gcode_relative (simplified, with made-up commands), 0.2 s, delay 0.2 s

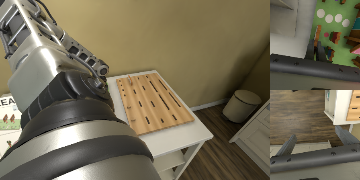R 401 46 347, 0 0 -100, 0 100 0, 110. L 94 581 61, -26 4 -97, 17 99 0, 7. Base. Head 64 39. Camera 77 77 520, 34 70 -63, 90 -44 0

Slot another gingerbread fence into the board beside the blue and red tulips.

T2 G91 G1 X0.4 Y0.9 Z-2.2 A0.0 B0.0 C0.0 S0.2
